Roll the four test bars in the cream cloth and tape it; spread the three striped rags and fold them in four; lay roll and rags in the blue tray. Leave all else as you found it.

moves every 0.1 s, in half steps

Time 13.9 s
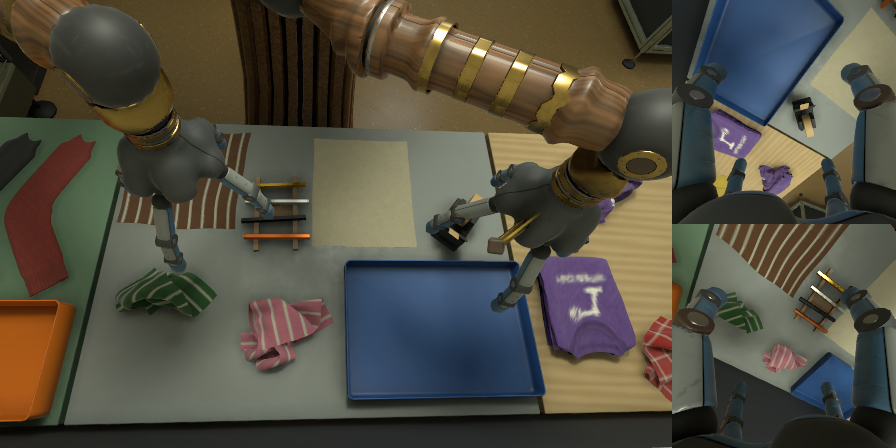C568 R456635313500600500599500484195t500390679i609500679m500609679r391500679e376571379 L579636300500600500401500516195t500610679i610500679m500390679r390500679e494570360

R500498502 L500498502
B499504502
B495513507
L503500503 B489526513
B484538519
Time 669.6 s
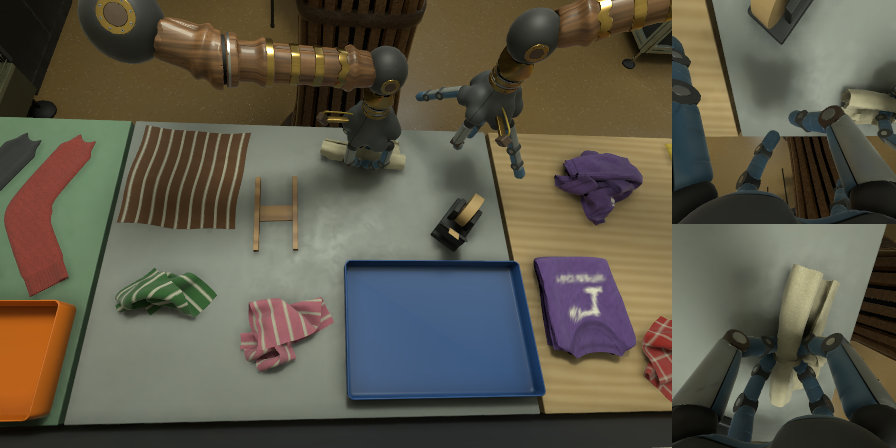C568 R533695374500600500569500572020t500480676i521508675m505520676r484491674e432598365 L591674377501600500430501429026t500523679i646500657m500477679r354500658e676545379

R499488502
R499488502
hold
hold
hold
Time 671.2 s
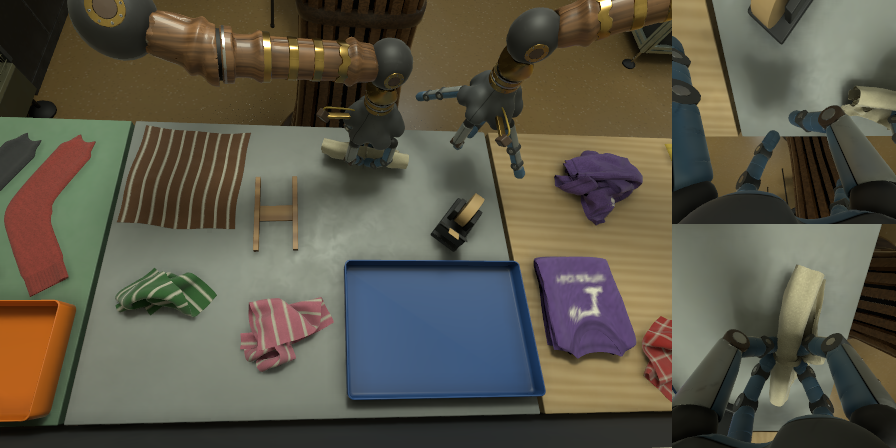C568 R533688371500600500569500572020t500480676i520508675m505519676r484490674e432594363 L591674377501600500430501429026t500523679i646500657m500477679r354500658e676545379

hold
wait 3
R499488497496500498500
R499480493492500499500
R498476490489500500500
R499474487489500500500
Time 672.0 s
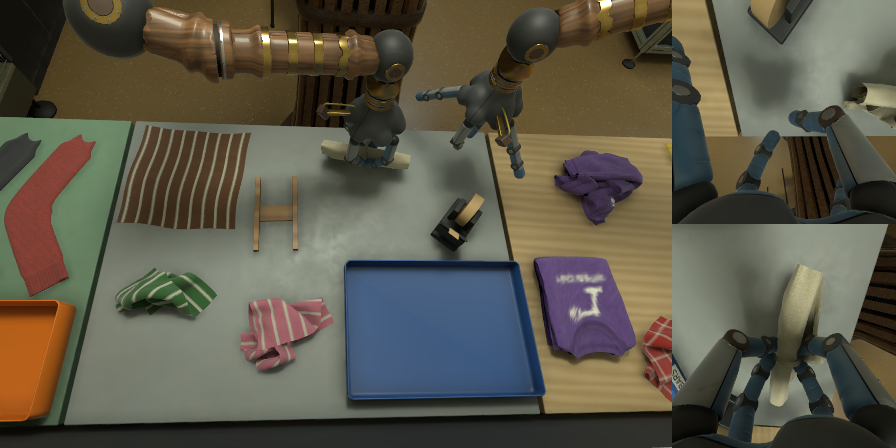C568 R533685369500600494569504572020t500480676i520508675m505519676r484491674e431593363 L591674377501600500430501429026t500523679i646500657m500477679r354500658e676545379

R497470486487500499500
R498470484485500500500
R497474486487500501500
R499476487487500499500
R499480487483500499500
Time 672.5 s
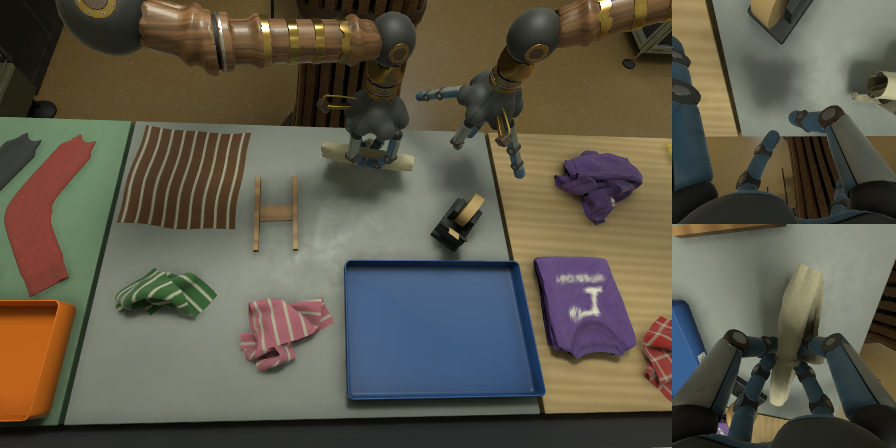C568 R533678364501598481569513571020t500480676i520509675m505520676r484491674e431590361 L591674377501600500430501429026t500523679i646500657m500477679r354500658e676545379

R498484490478500500500
R499484491477500499500
R500484489477500499500
R498484488476500501500
R498486488476500501500
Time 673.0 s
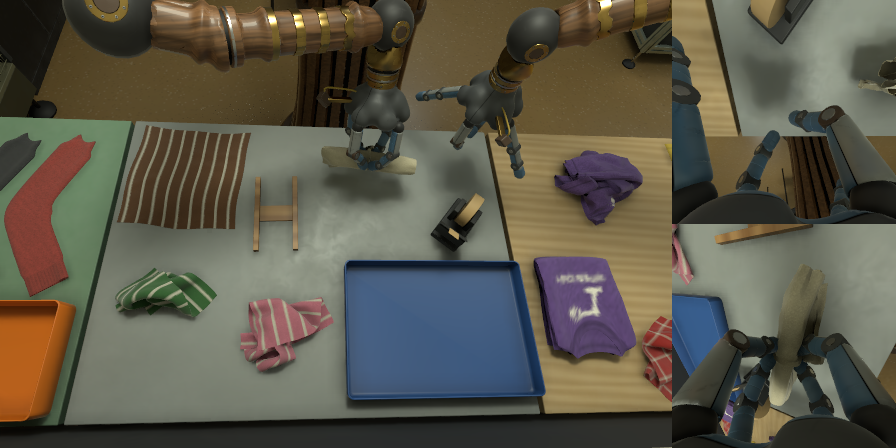C568 R533675359501592460569528567019t500480676i520509675m505520676r484491674e434589359 L591674377501600500430501429026t500523679i646500657m500477679r354500658e676545379

R498486488478500500500
R498488490478500500500
R498488490478502500500m495472482
R498488490480500500500
R499488491483500499500
